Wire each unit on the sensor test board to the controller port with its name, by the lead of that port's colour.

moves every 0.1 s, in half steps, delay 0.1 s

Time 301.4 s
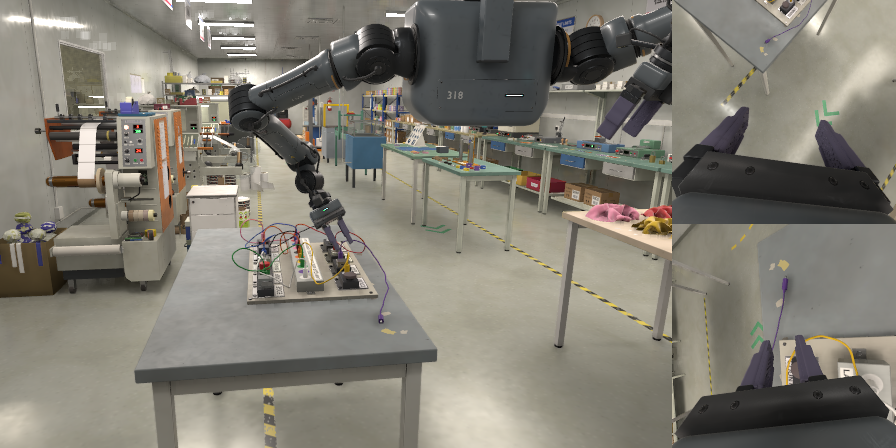C514 R507606601549579464414540470032e446507574 L632515494469587539579500562094e710442517

R508536441470476501500
R508538441470474501500
R509538444472474502500
R508538441472476502500
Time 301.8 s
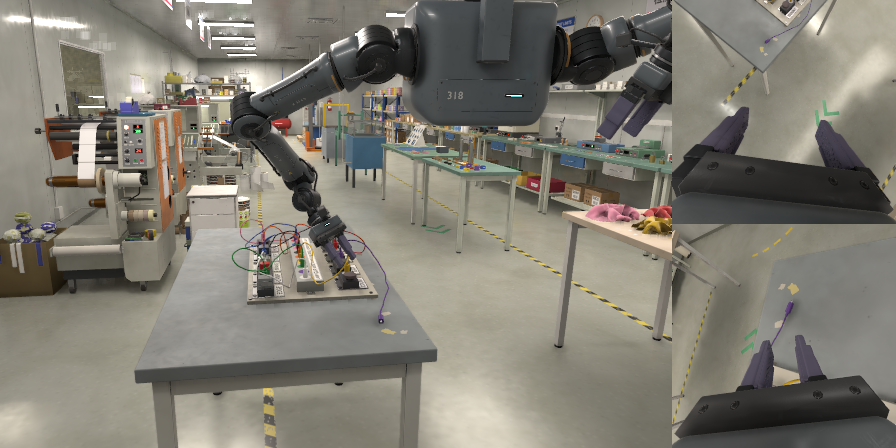C514 R509614588557570457422530445032e447512571 L632515494469587539579500562094e710442517

R507538443472476502500
R507534447470476501500
R507528456470474501500
R508524466472474502500
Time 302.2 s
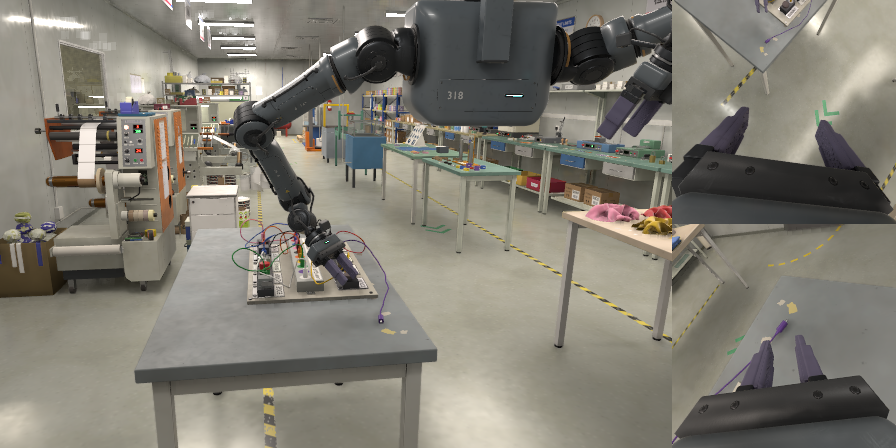C514 R511621577565560454434514426032e450518569 L632515494469587539579500562094e710442517

R504520475475476501500
R504514484478480500500
R502510492484488501500
R502506496493494501500
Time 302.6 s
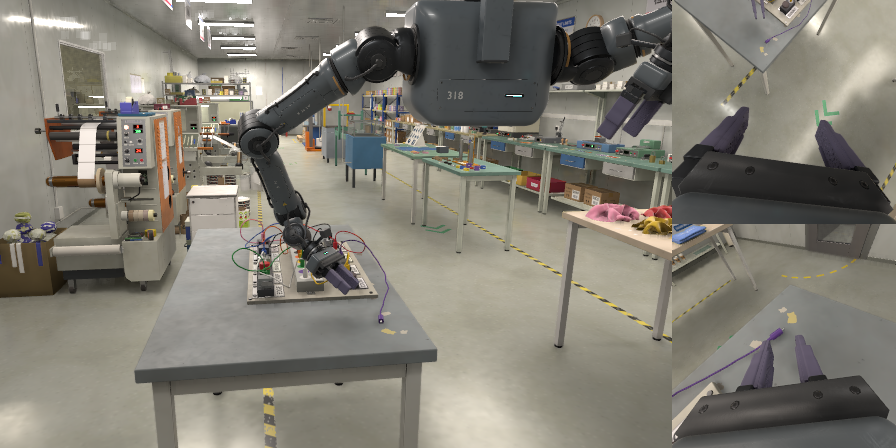C514 R511625573571553454446501416032e452522569 L632515494469587539579500562094e710442517

hold
R500500500500500500500
R499500502
hold
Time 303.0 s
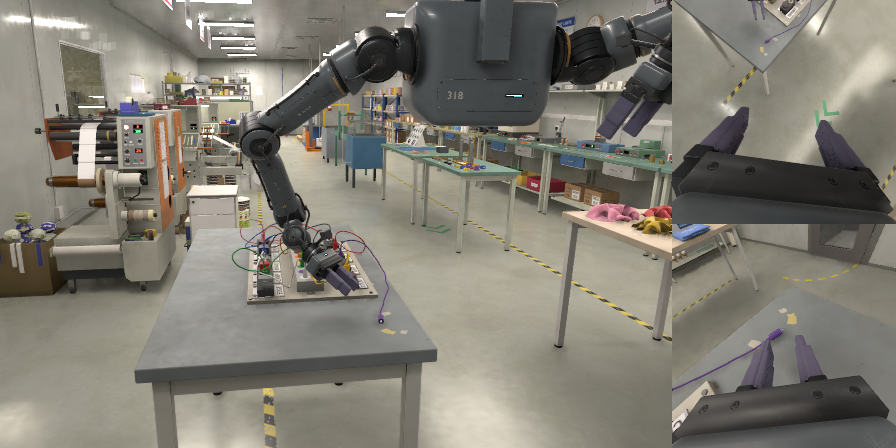C514 R512625573572553455447500415032e453522569 L632515494469587539579500562094e710442517

hold
R501500498502506501500
R504502497504514502500
R508502497507522504500
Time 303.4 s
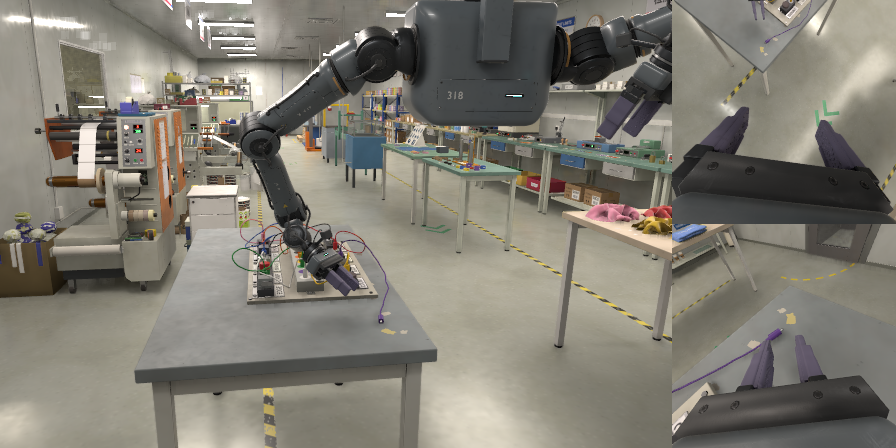C514 R512625572569554452442501418032e453523570 L632515494469587539579500562094e710442517

R513502496511530505500
R517502493511534505500
R523502494511534505500
R526502493511534505500
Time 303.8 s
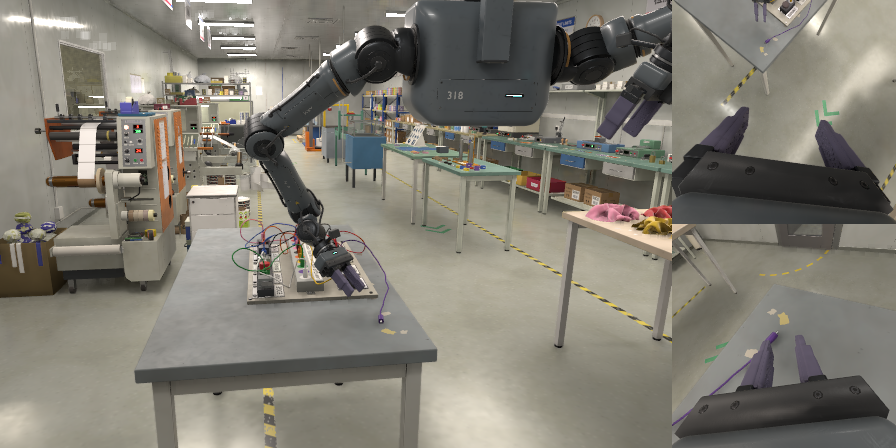C514 R516626571554561442424504435032e455524575 L632515494469587539579500562094e710442517

R531502491511534505500
R532506494510534507500
R532512494510534507500
R532518494511534505500
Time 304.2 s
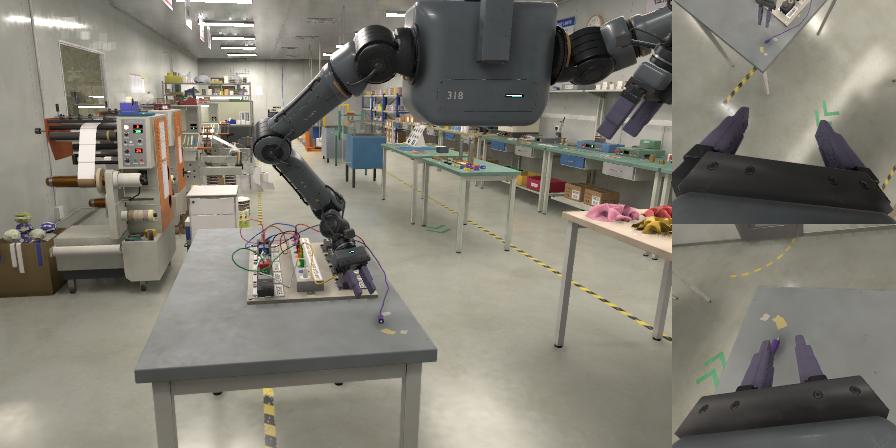C514 R522627570534568435410505457032e461528581 L632515494469587539579500562094e710442517

R530524493511534505500e541522539
R529530497511534505500
R523534498511534505500
R518532496511534505500
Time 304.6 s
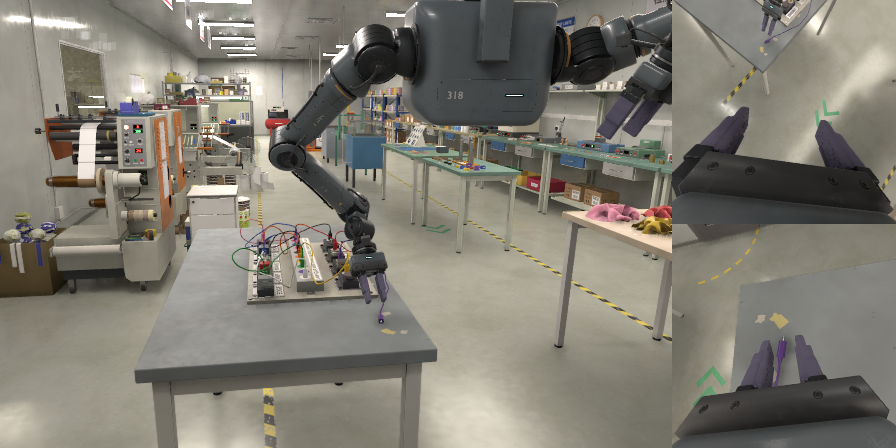C514 R529634569514574434402503483032e471534589 L632515494469587539579500562094e710442517

R514526498511532505500
R508518502509524505500e535506529
R502510501507516504500e522498527
R499506502
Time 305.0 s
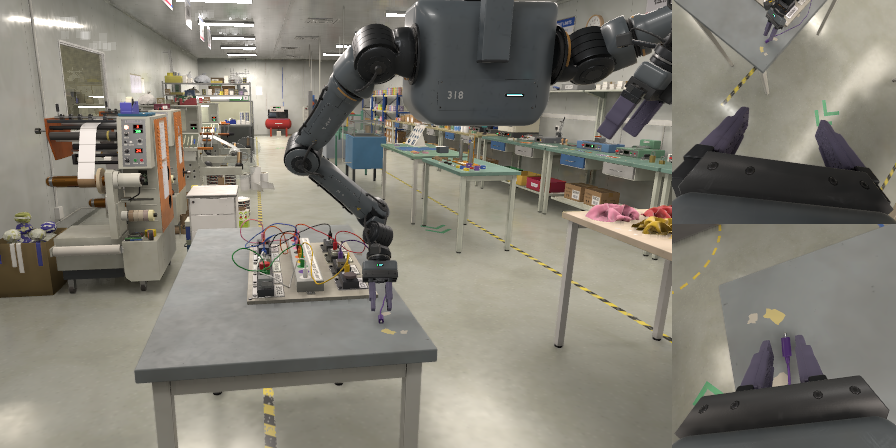C514 R530638569499579438400500502032e479536595 L632515494469587539579500562094e710442517

R501502498500502500500
hold
hold
R501514498499502502500
R500526496499506502500
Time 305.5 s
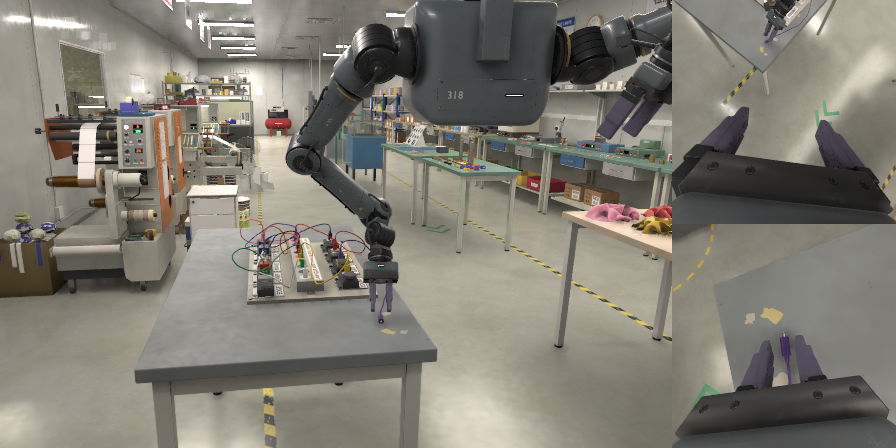C514 R530639569498579438400500503032e480536596 L631515494469587539579500562094e710442517

R502524496
R501518498
R498510499
hold
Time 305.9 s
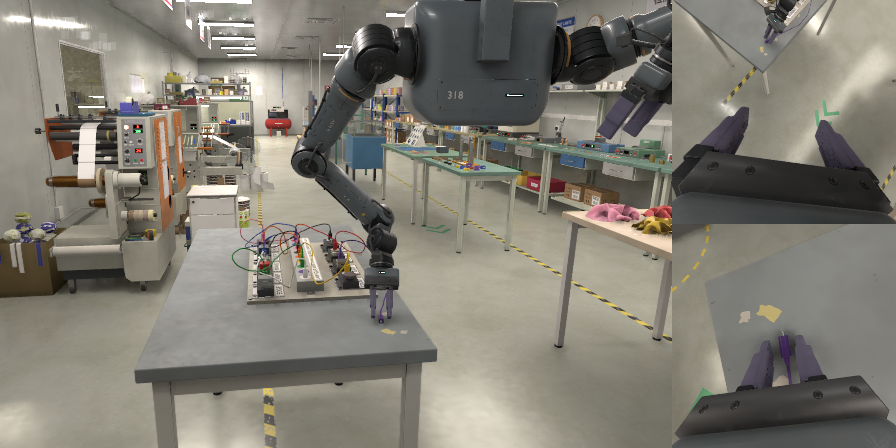C514 R531644568496578438400500505032e483538596 L632515494469587539579500562094e710442517

hold
R500502500502500501468
hold
hold
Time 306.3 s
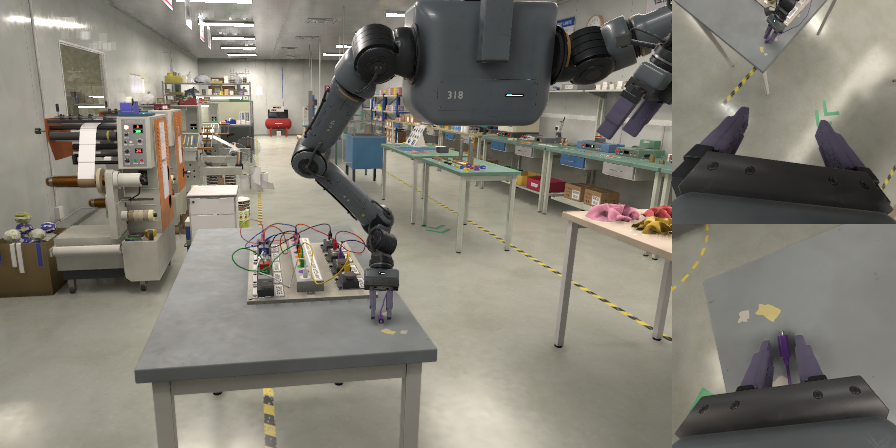C514 R531644568497579439400500505027e483538596 L632515494469587539579500562094e710442517

R498502499500500500500
hold
hold
hold
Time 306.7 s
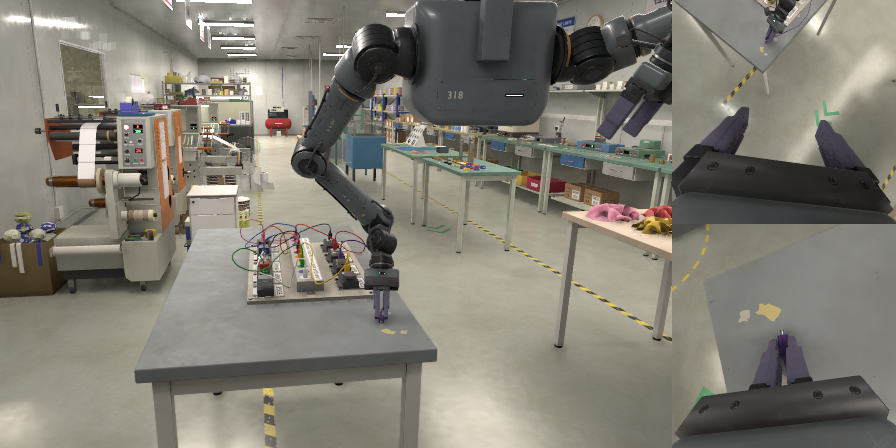C514 R531644568497579439400500505013e483538596 L632515494469587539579500562094e710442517

hold
R498496499
R496488503503502499500
R493476510507506495500
R486464518514510489500
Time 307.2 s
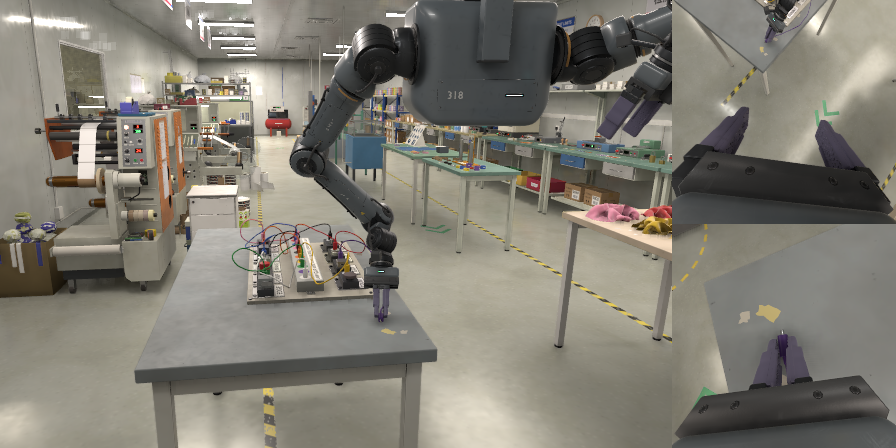C514 R530641569497580441400501508013e480536596 L632515494469587539579500562094e710442517

R477450527522514484500
R469440534523516481500
R463430542526518480500
R458424548526518480500
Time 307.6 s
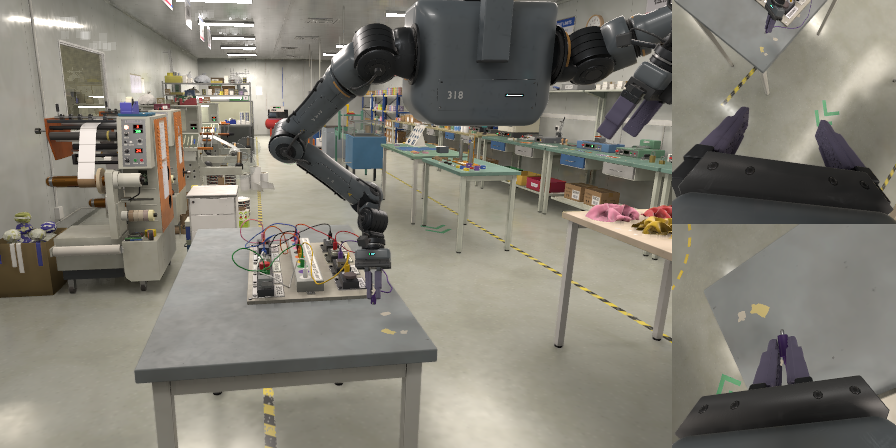C514 R524628576502590456403512521013e464524592 L632515494469587539579500562094e710442517

R453420552526518480500
R452422554526518480500
R452430554526520480500
R454440555526520480500
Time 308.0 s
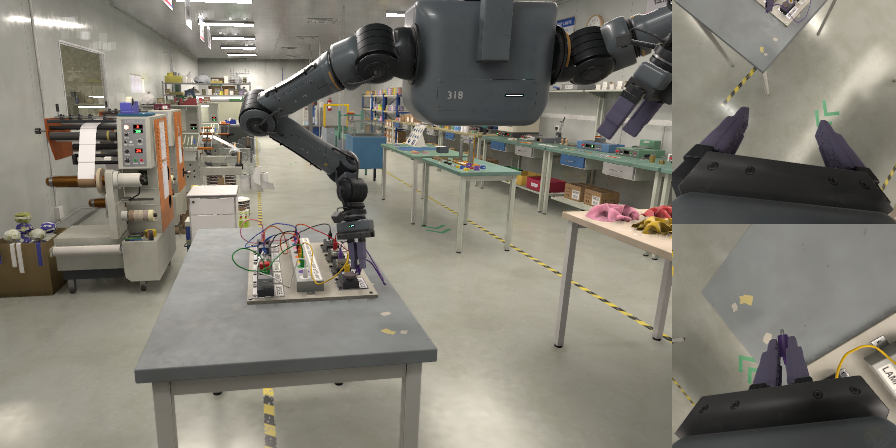C514 R513611588512596475410521538013e447505582 L632515494469587539579500562094e710442517

R454452555526518480500
R452464554526518480500
R452476554526518480500e477458435
R452488554526518480500
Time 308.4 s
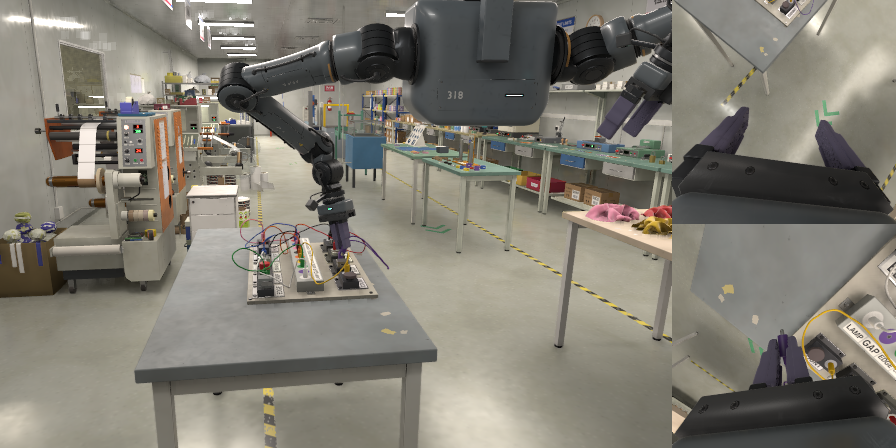C514 R503602600524597491420525555013e440492567 L632515494469587539579500562094e710442517

R453496552526518480500
R451496556528518481500
R452498554528518481500
R454498555528518481500
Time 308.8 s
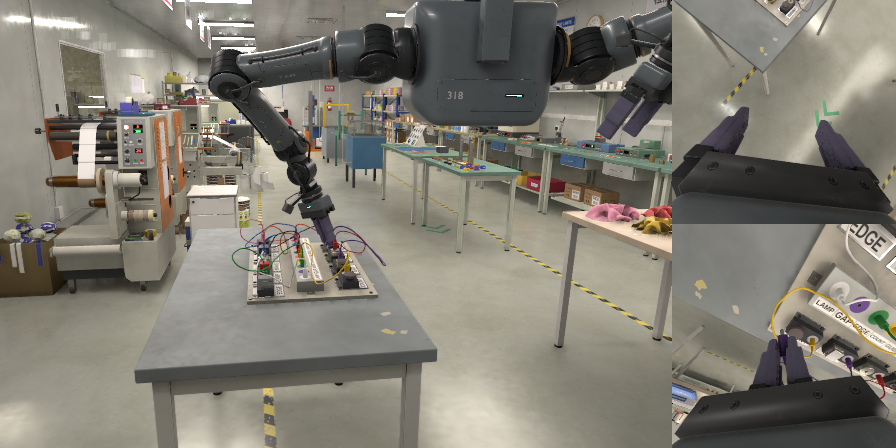C514 R492601612539592506433523570013e438486560 L632515494469587539579500562094e710442517

R455498553526518480500
R453496552526518480500
R454496551528518481500
R458498548528518481500
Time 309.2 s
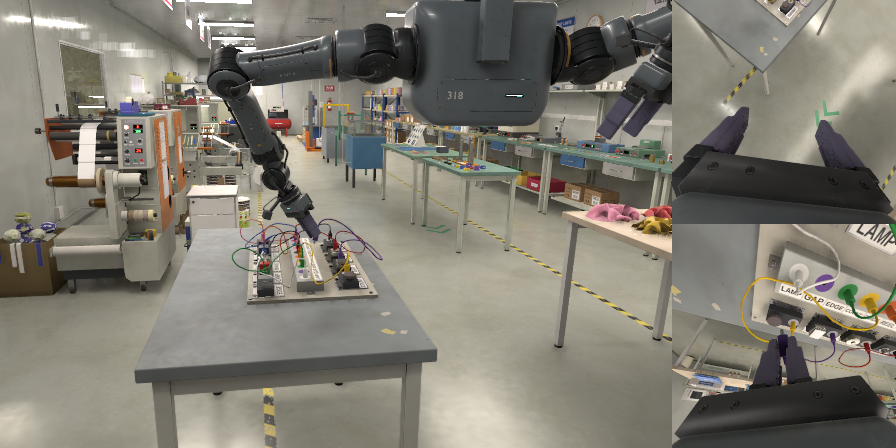C514 R482600624554582518447517583013e438487560 L632515494469587539579500562094e710442517

R465504543526518480500
R471514535525518481500
R480530526525518481500
R486548518523516482500
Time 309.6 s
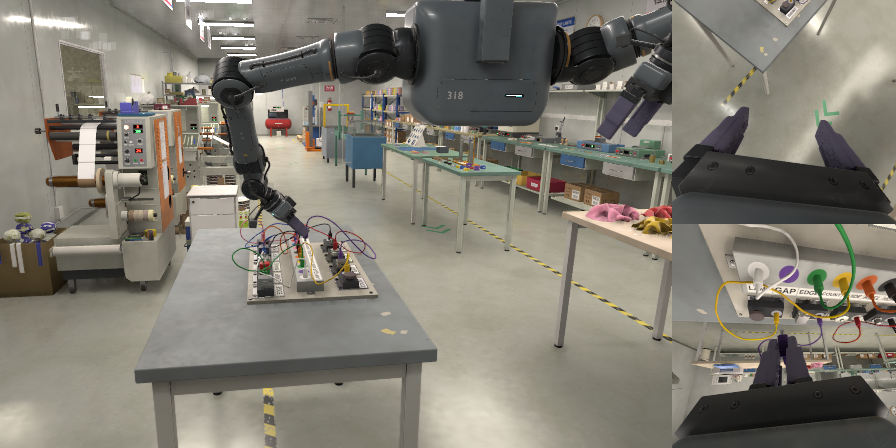C514 R475604632569569524462506592013e440494566 L631515494469587539579500562094e710442517

R495564511518512487500
R498572504510506494500
R499568502504502497500
R499558502
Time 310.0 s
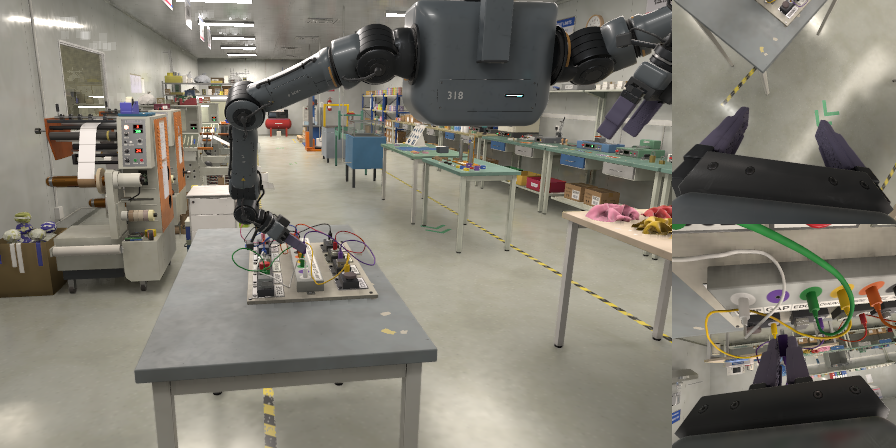C514 R474618634575561525468500595013e446508574 L632515494469587539579500562094e710442517

R500542500
R500526500
R498512499
hold
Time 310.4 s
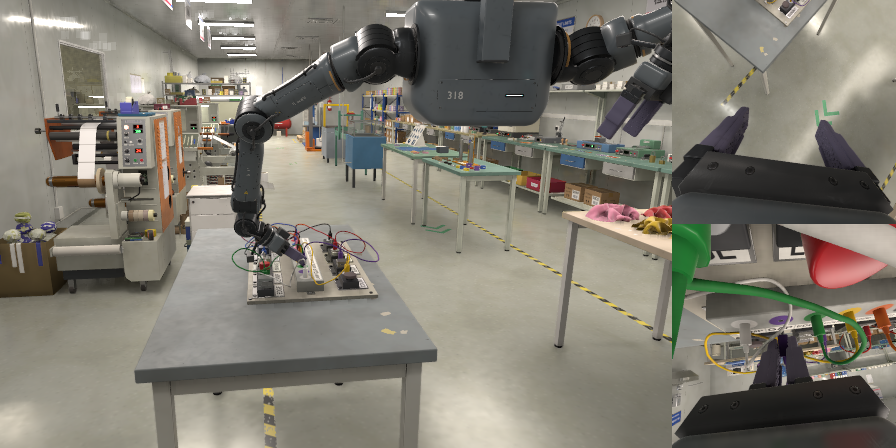C514 R474625634575561525468500595013e449513576 L632515494469587539579500562094e710442517

hold
hold
R498506504501500498500
R498514504502500496500
R502514501
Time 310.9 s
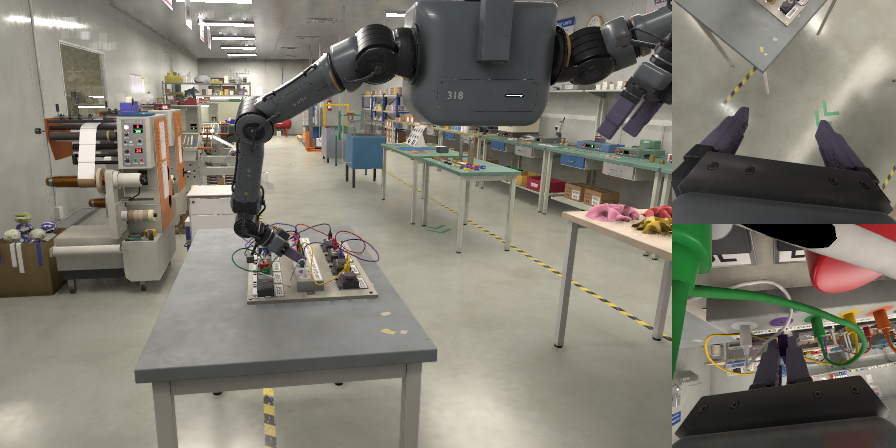C514 R474626634575561525468500595013e451516577 L631515494469587539579500562094e710442517

R500512500
R496512498
R500512496
R501512494497500501500
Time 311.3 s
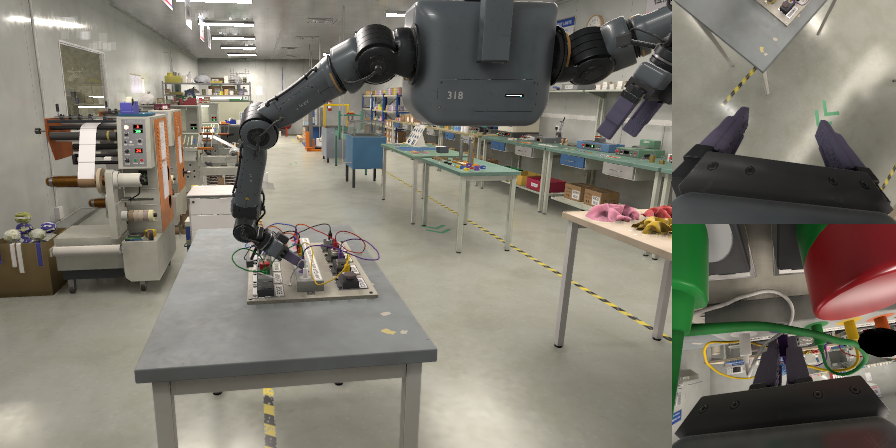C514 R474628634576560526468500595013e452518578 L632515494469587539579500562094e710442517

R502514492496500503500
R502516492
R502518492
R500518491498500499500
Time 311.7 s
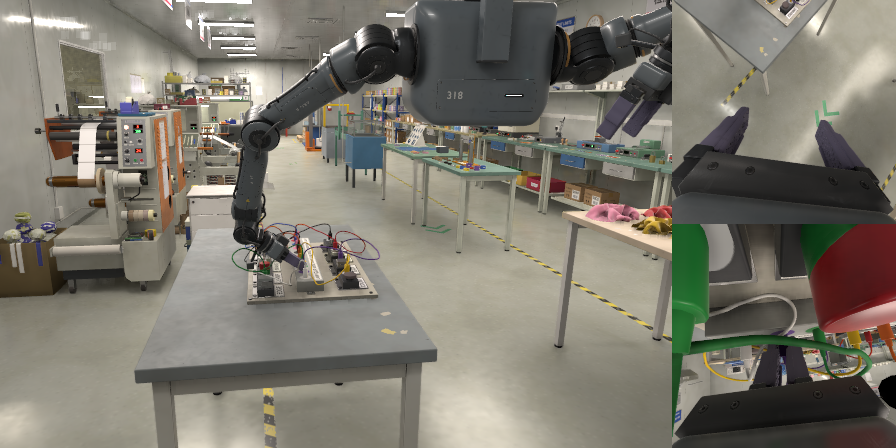C514 R474630634576560526467500595013e453520578 L631515494469587539579500562094e710442517

R500518491497500496500
R501522489493500501500
R502526487488500510500
R503530486491500518500
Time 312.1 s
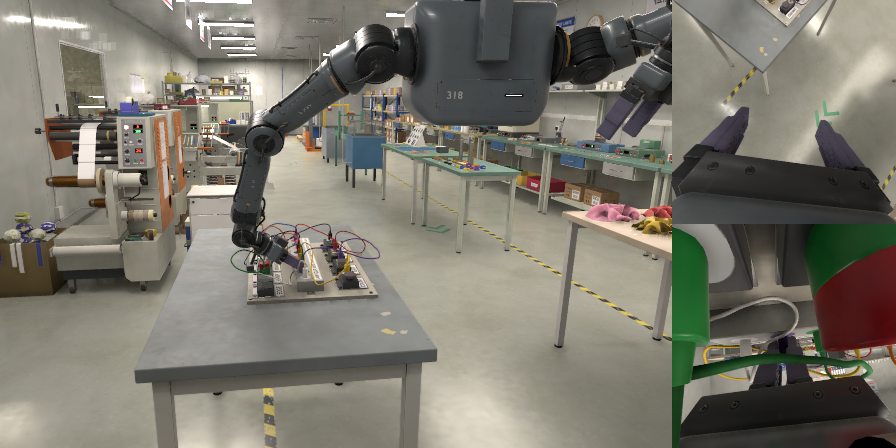C514 R474630634578557525468502595013e455521579 L631516494469587539579500562094e710442517

R502534483494500520500
R502534483496500512500
R502528483495500504500
R500512491497500505500
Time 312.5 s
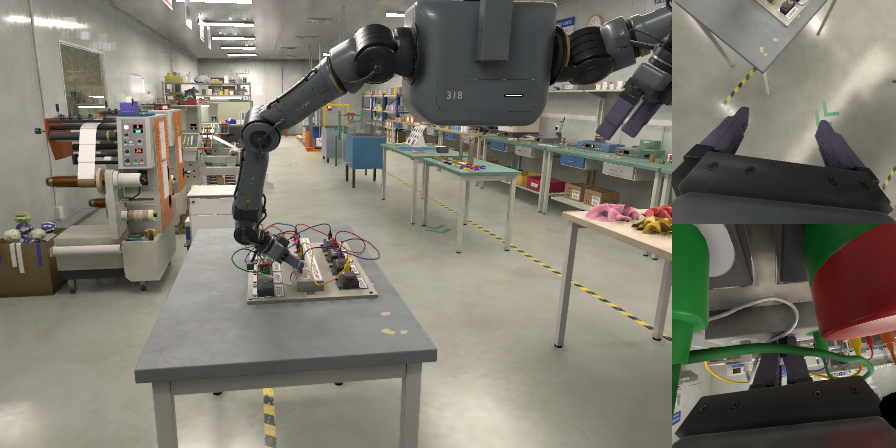C514 R474630634576560525468501595013e454520578 L631516494469587540579500562094e710443517

R501498498499500506500
R500494500
hold
hold
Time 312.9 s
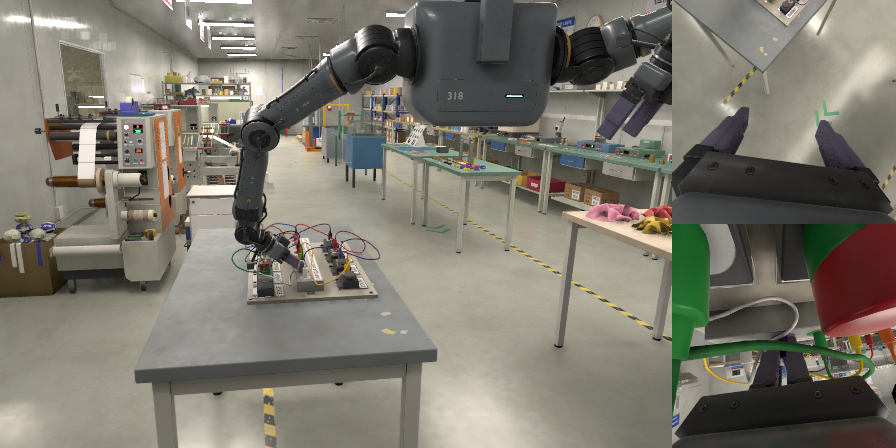C514 R474630634574562525467500594013e452518578 L632515494469587539579500562094e710443517

hold
R500498500501500498511
R499500502
hold
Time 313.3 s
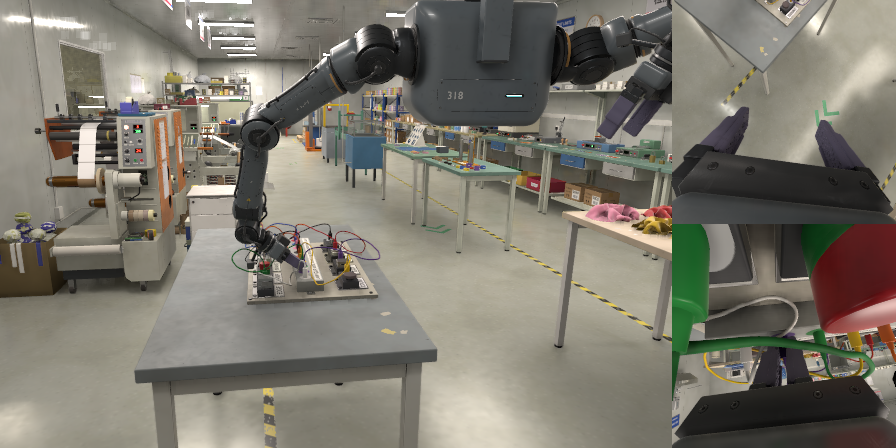C514 R474630634574562526467500595013e453518578 L632515494469587539579500562094e710442517

hold
hold
hold
R501502498
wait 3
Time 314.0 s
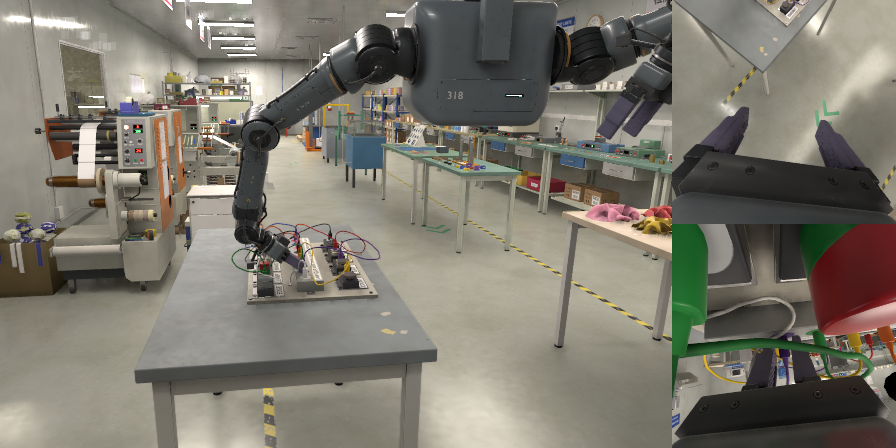C514 R474630634574562526467500595024e453518578 L632515494469587539579500562094e710442517

R502494501
R506486501
R508478502
R510472503
R508474502
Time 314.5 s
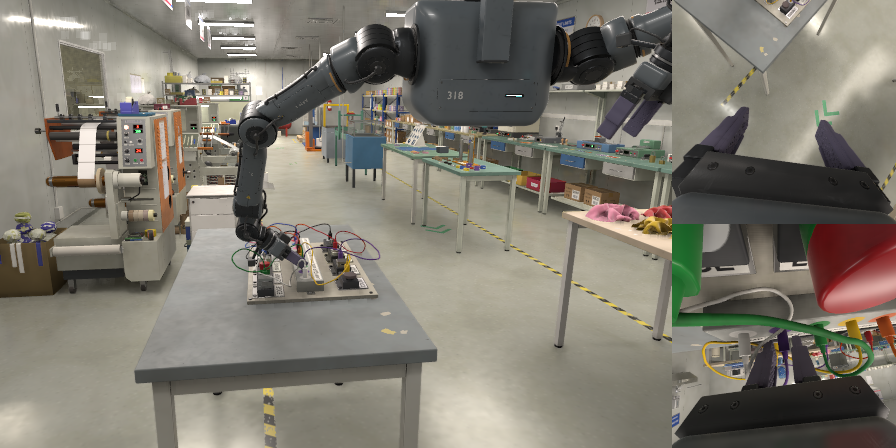C514 R476627634574562526467500595024e450514577 L632515494469587539579500562094e710442517

R506482501
R503492499498502499500
R502498501
hold
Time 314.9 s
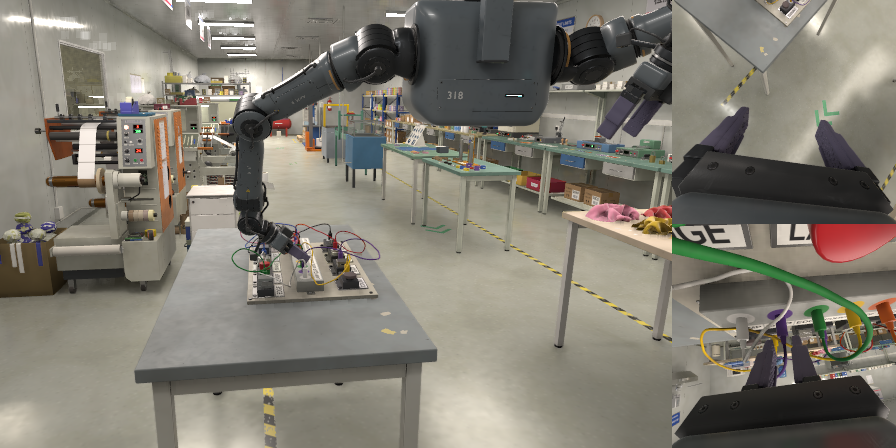C514 R477623634575562525468501595024e448512576 L632515494469587539579500562094e710442517

hold
R500500500501500498476
hold
hold
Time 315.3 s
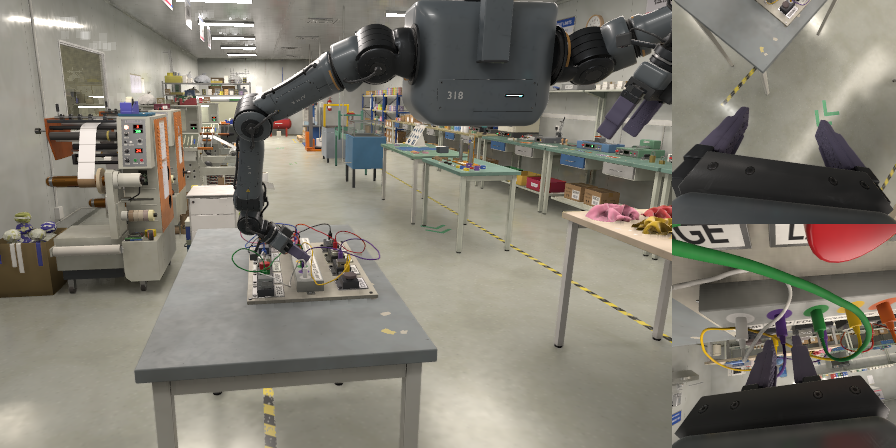C514 R476623634575561525468501595024e449512576 L632515494469587539579500562094e710442517

hold
hold
hold
hold
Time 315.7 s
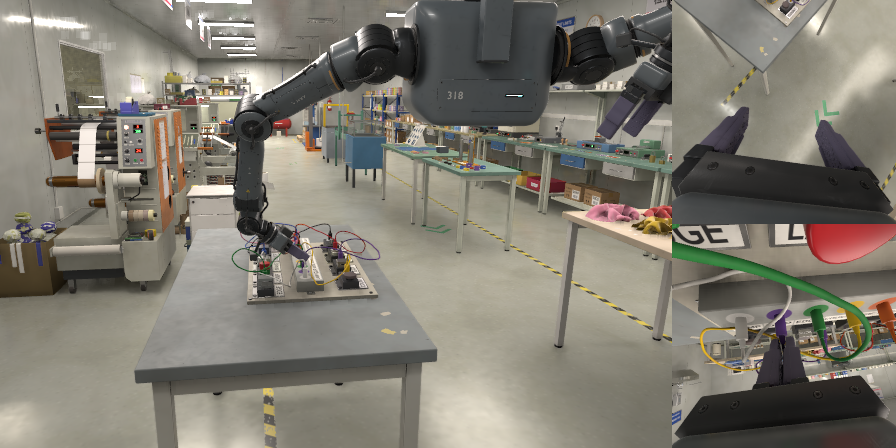C514 R477623634575561525468501595007e449512576 L632515494469587539579500562094e710442517

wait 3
R502504496499498502500
R501508494
R498514490499498497500
R497520489498500495500
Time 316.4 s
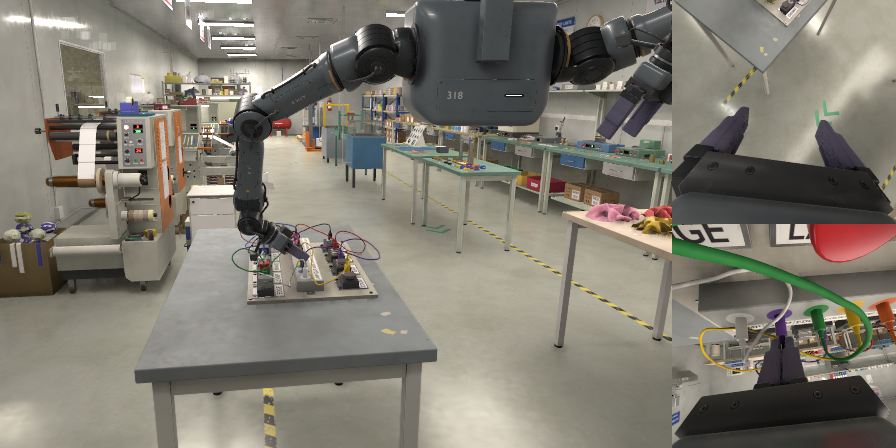C514 R477623634575561526467500595007e449513576 L631515494469587539579500562094e710442517

R499526488493500501500
R503534486487500512500
R506542480488500519500
R506548474492498520500
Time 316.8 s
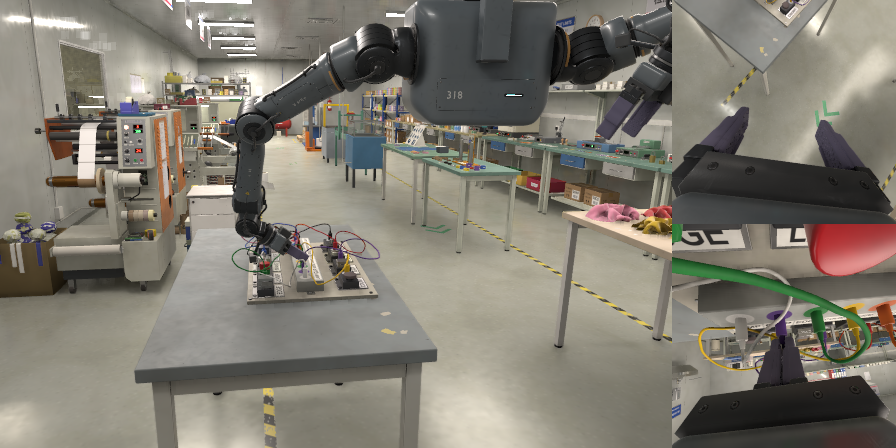C514 R476624635576561524468503595007e449513577 L631516494469587539579500562094e710442517

R506546474495498513500
R506540476495500504500
R503524486497500501500
R504506497500500500500
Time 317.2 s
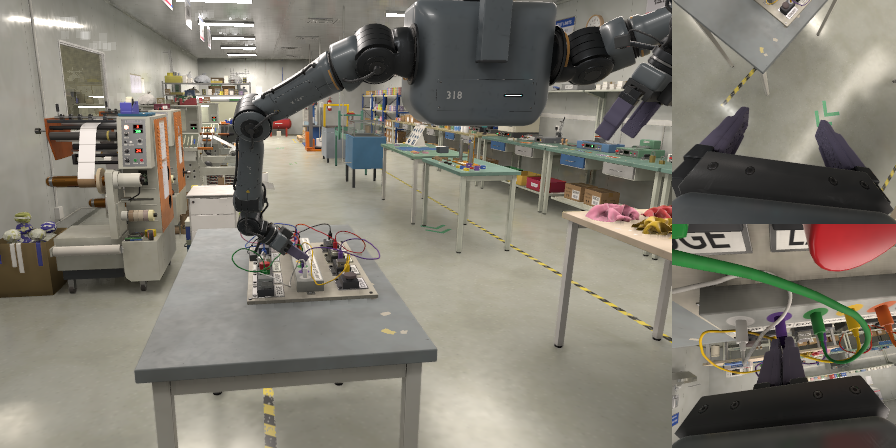C514 R476624634575561526467501594007e449513576 L631516494469586540579500562094e710443517

R503502499
hold
R503502499500500500500
hold
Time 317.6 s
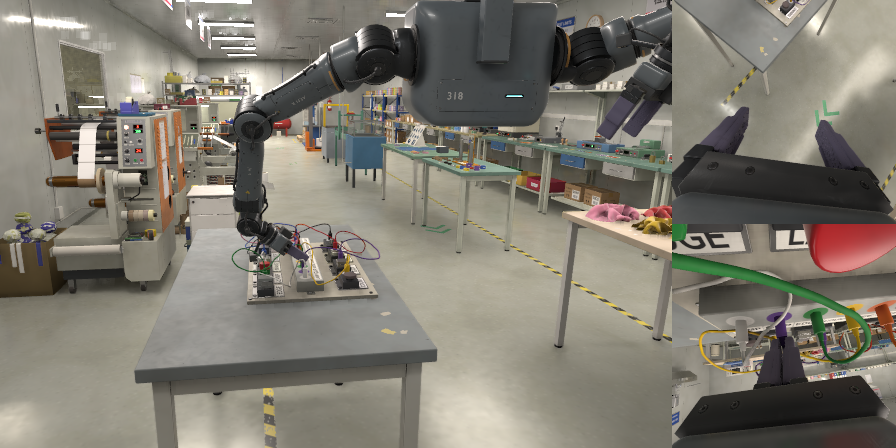C514 R476624634575561526467500594007e449513576 L631515494469587539579500562094e710443517

R503502499500500500517
R501500498
R500498500
hold
hold
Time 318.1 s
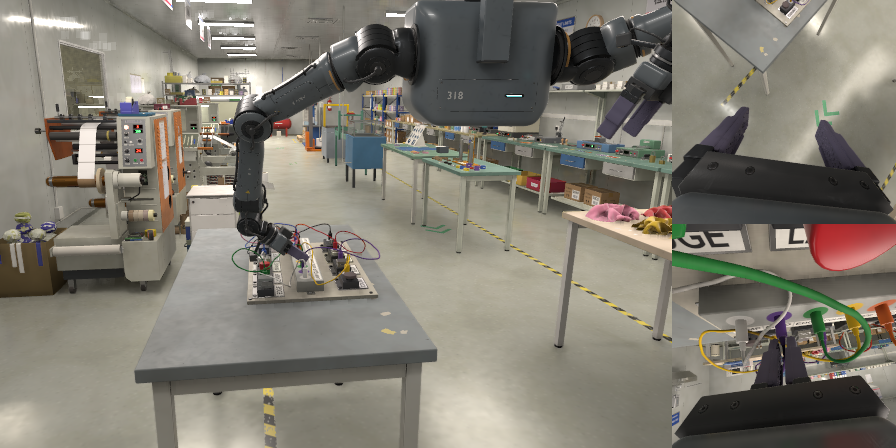C514 R476624634575561526467500594024e449512576 L632515494469587539579500562094e710442517

hold
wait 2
R495490497500500500540
R488474496500500500540
R479450494500500500540
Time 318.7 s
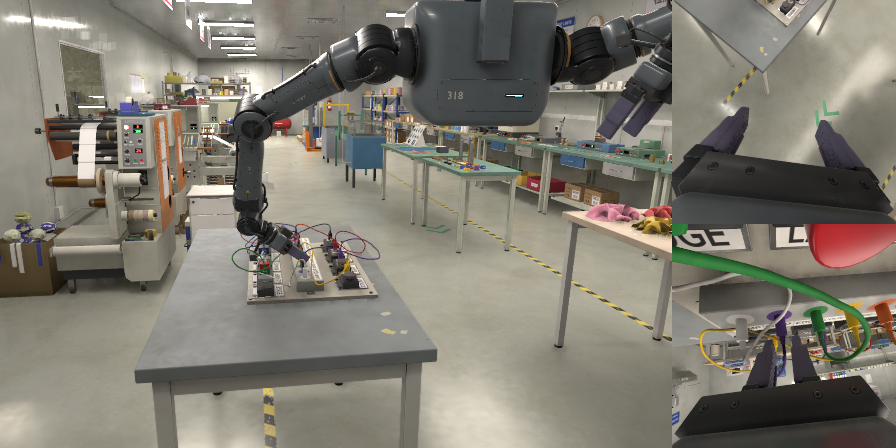C514 R476622634575561526467500594024e447510575 L632515494469587539579500562094e710442517

R475430492500500500540
R468414488500498500529
R463406485500496500500
R455414482500492500500
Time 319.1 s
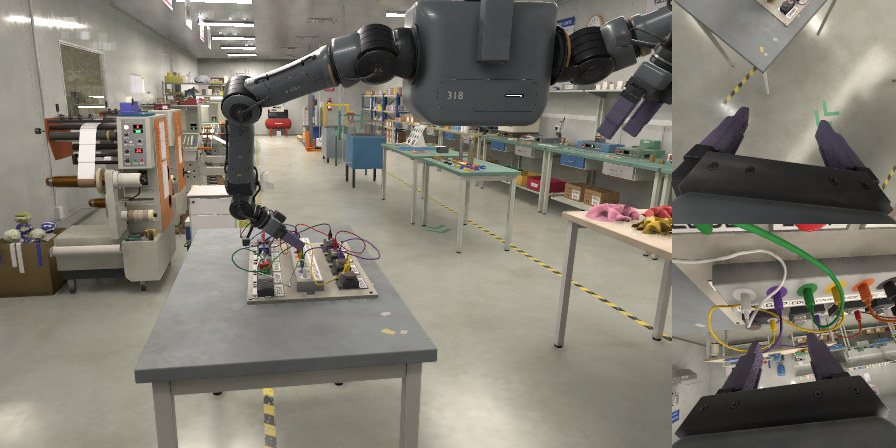C514 R469606632574562527466500594070e440495566 L632515494469587539579500562094e710442517

R447430475499490497500
R436456467499488497500
R424476464501486498500
R413492455500484500500
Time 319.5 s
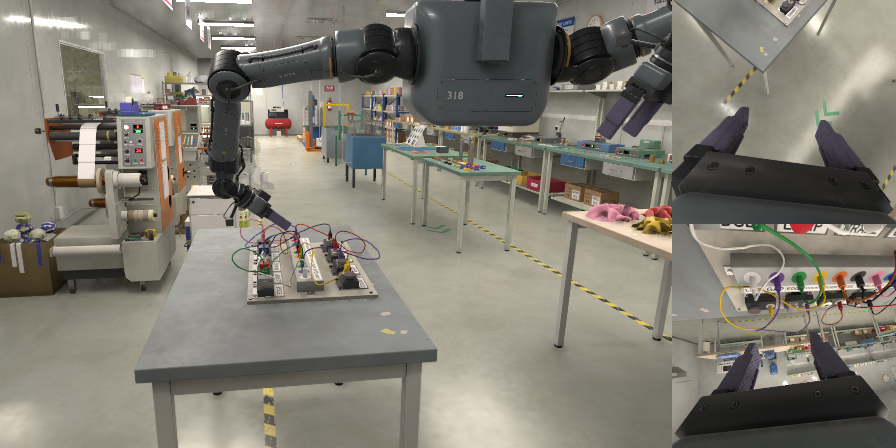C514 R456592626572561533458500591070e438486557 L632515494469587539579500562094e710442517

R406498452500486500500
R407500453500486500500
R414502458500486500500
R429504464500488500500
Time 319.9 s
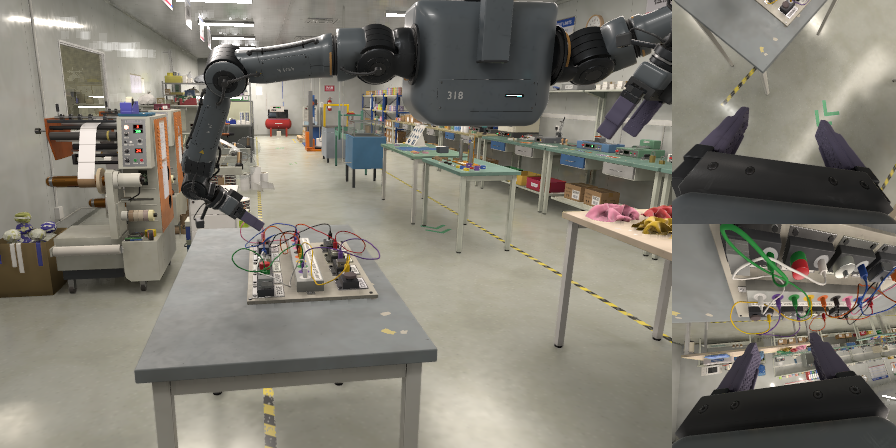C514 R436591616567562541448500585070e438486554 L632515494469587539579500562094e710442517

R443504471500490500500
R451502477503488499500
R455502479503488499500
R466504483500490500500
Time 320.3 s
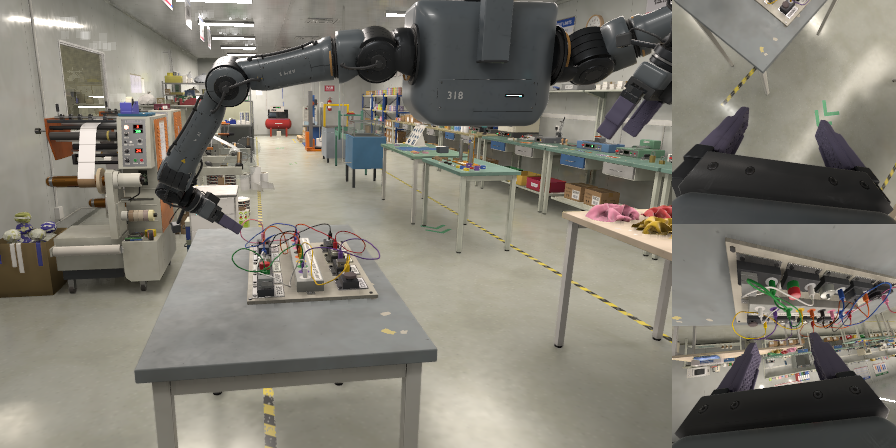C514 R423592609564561547441500581070e439495554 L632515494469587539579500562094e710442517

R478502491500492500500
R490502497
R498502499500498500500
hold
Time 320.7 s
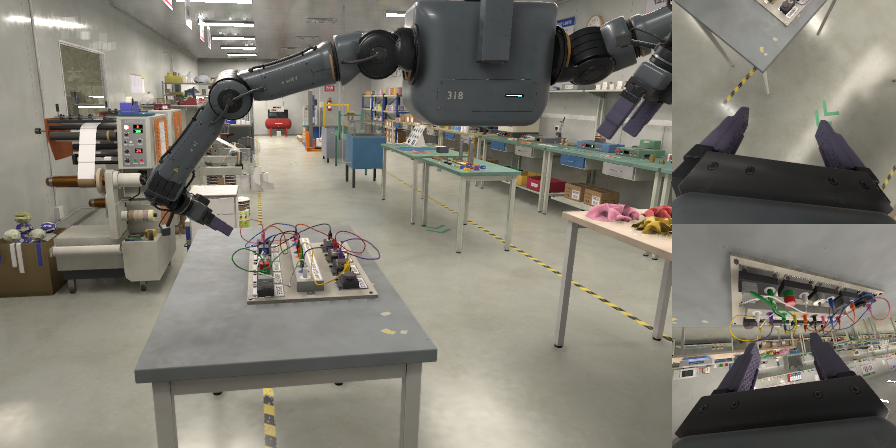C514 R419593607562561549437500578070e440498552 L632515494469587539579500562094e710442517

hold
hold
hold
hold
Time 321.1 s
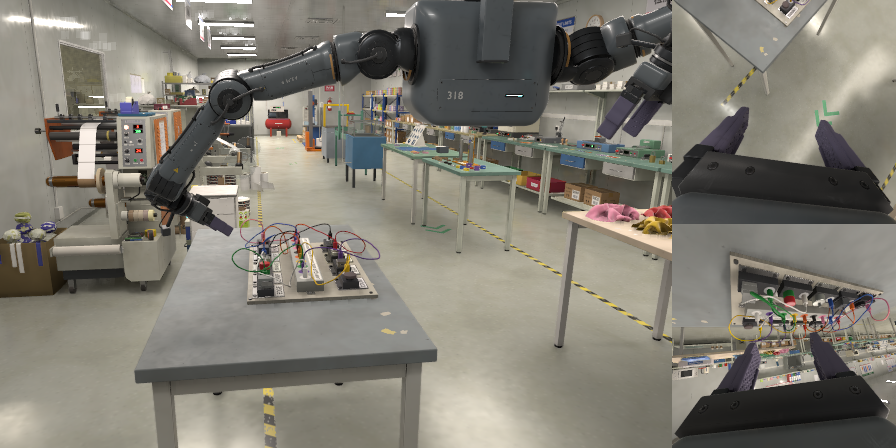C514 R419593607562561549437500578070e440498552 L632515494469587539579500562094e710442517

hold
hold
hold
hold
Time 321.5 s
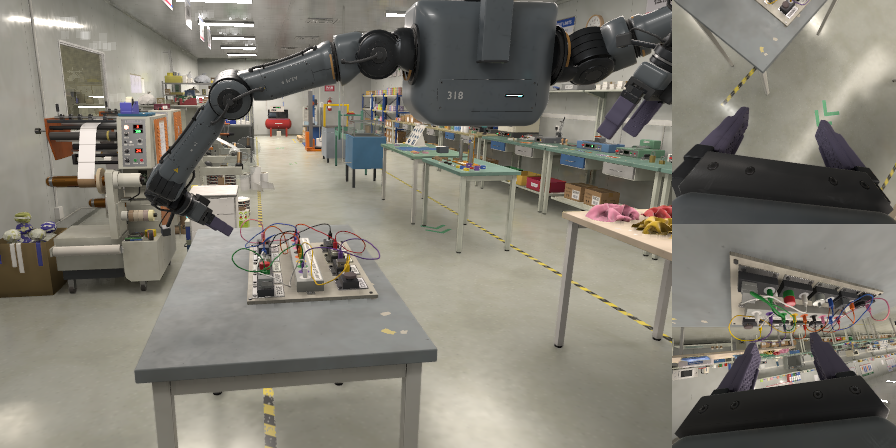C514 R419593607562561549437500578070e440498552 L632515494469587539579500562094e710442517

done
